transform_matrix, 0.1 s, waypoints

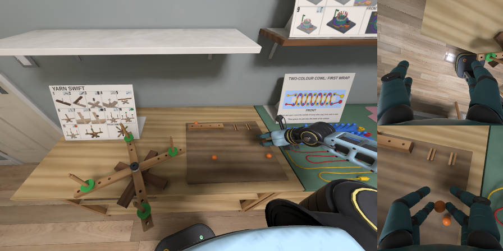R 363 -503 97, 57 -2 -82, -4 -100 0, 36, tips 19 -26 131, 19 26 131, -19 18 133, -19 -19 134. L 430 516 283, 0 0 -100, 0 -100 0, 112, tips 19 66 131, 19 -66 131, -19 -66 131, -19 66 131. Base. Head -19 46. Camera 127 -26 592, 65 -23 -73, -33 -94 0
right matrix: 0.818 -0.043 0.573 0.363 -0.035 -0.999 -0.024 -0.503 0.574 0.000 -0.819 0.097; gripper: 0.036; thumb: 0.019 -0.026 0.131; index: 0.019 0.026 0.131; middle: -0.019 0.018 0.133; ring: -0.019 -0.019 0.134
left matrix: 1.000 0.000 -0.002 0.430 0.000 -1.000 0.000 0.516 -0.002 0.000 -1.000 0.283; gripper: 0.112; thumb: 0.019 0.066 0.131; index: 0.019 -0.066 0.131; middle: -0.019 -0.066 0.131; ring: -0.019 0.066 0.131
base: 0.000 0.000 0.000
head: -0.338 0.811

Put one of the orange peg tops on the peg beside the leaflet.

right matrix: 0.819 0.015 0.573 0.369 0.012 -1.000 0.009 -0.485 0.573 -0.001 -0.819 0.136; middle: -0.018 0.009 0.130; ring: -0.020 -0.010 0.131
left matrix: 1.000 0.000 -0.001 0.431 0.000 -1.000 0.000 0.517 -0.001 0.000 -1.000 0.282
base: 0.000 -0.001 0.001
head: -0.354 0.814
